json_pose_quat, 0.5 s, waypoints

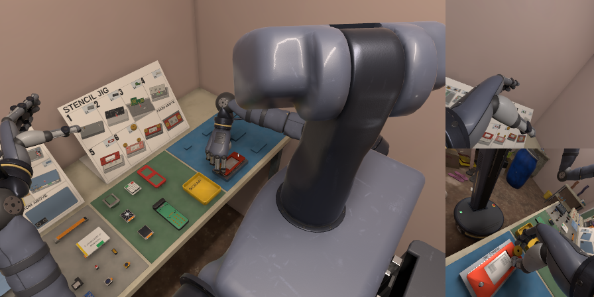R 449 -313 49, 0 1 -100, -43 90 0, 23, tips 15 28 124, 24 66 125, 6 65 126, -10 40 66, -22 39 60. L 588 75 440, 18 -98 -9, -95 -15 -29, 96, tips 15 12 123, 21 -106 124, 4 -106 125, -13 -107 122, -28 -104 102. Base. Camera -1 225 824, 46 -55 -70, -77 -64 0
{"right": {"position": [0.449, -0.313, 0.049], "rotation": [0.003, -0.221, 0.975, 0.002], "gripper": 0.023, "thumb": [0.015, 0.028, 0.124], "index": [0.024, 0.066, 0.125], "middle": [0.006, 0.065, 0.126], "ring": [-0.010, 0.040, 0.066], "little": [-0.022, 0.039, 0.060]}, "left": {"position": [0.588, 0.075, 0.440], "rotation": [0.352, 0.492, -0.549, 0.576], "gripper": 0.096, "thumb": [0.015, 0.012, 0.123], "index": [0.021, -0.106, 0.124], "middle": [0.004, -0.106, 0.125], "ring": [-0.013, -0.107, 0.122], "little": [-0.028, -0.104, 0.102]}, "base": [0.000, 0.000, 0.000]}

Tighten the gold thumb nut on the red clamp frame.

{"right": {"position": [0.447, -0.313, 0.049], "rotation": [0.002, 0.038, 0.999, 0.000], "gripper": 0.002, "thumb": [0.017, 0.046, 0.119], "index": [0.023, 0.059, 0.123], "middle": [0.006, 0.055, 0.122], "ring": [-0.010, 0.040, 0.062], "little": [-0.020, 0.040, 0.055]}, "left": {"position": [0.587, 0.074, 0.441], "rotation": [0.352, 0.492, -0.550, 0.576]}}
